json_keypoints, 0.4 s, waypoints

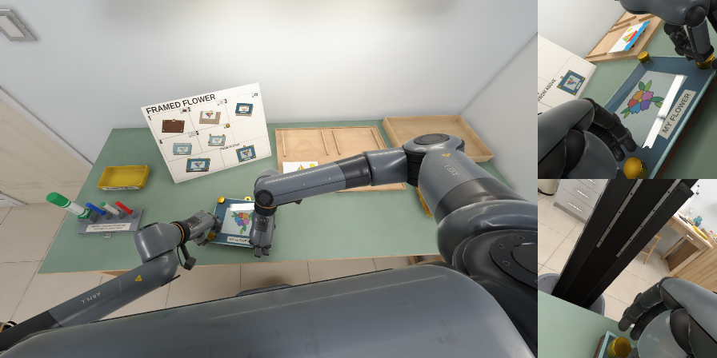R 304 -30 807, 0 1 -100, -92 40 0, 30, tips 17 23 124, 26 70 125, 6 70 125, -13 40 66. L 357 146 808, -3 -1 -100, -77 64 2, 30, tips 17 -24 123, 26 -70 124, 6 -70 125, -13 -41 66. Base. Head -9 57. Camera 119 -10 1470, 54 -8 -84, -16 -99 0
{"right": {"points": [303.8, -31.0, 926.6, 327.3, -39.8, 806.7, 281.5, -20.0, 806.6], "thumb": [16.6, 23.4, 123.8], "index": [25.6, 69.9, 124.9], "middle": [5.6, 69.9, 124.5], "ring": [-13.1, 40.1, 66.4]}, "left": {"points": [360.3, 147.2, 927.8, 338.0, 162.2, 808.2, 376.3, 130.5, 807.4], "thumb": [17.1, -23.7, 123.4], "index": [25.6, -70.1, 124.4], "middle": [5.6, -69.8, 124.8], "ring": [-13.1, -40.5, 66.5]}, "base": [0.0, 0.0, 0.000], "head": [-0.156, 0.996]}

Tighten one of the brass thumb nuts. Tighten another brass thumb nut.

{"right": {"points": [304.8, -29.8, 924.8, 328.3, -22.3, 804.7, 280.4, -35.7, 804.8], "thumb": [16.6, 23.6, 123.8], "index": [25.3, 69.4, 124.1], "middle": [5.6, 69.4, 124.0], "ring": [-13.2, 40.1, 66.5]}, "left": {"points": [357.0, 149.9, 925.1, 331.0, 149.6, 805.3, 381.1, 149.9, 804.9], "thumb": [17.0, -23.8, 123.4], "index": [25.5, -70.1, 124.4], "middle": [5.6, -69.9, 124.8], "ring": [-13.2, -40.5, 66.6]}}
